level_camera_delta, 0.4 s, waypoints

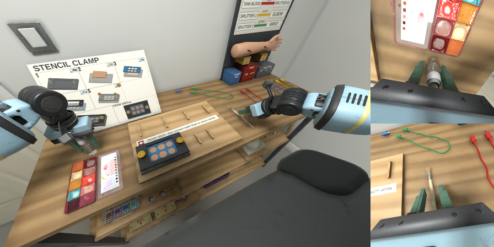R 288 393 466, -30 71 63, 90 -1 44, 31. L -371 401 265, -1 100 -1, -91 -1 -42, 41. Base. Head -24 46. Camera 439, 0 72 69, 100 0 0

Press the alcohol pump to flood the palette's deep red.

R500500500500500500500 L500498500500500500500 B500500500 E500500
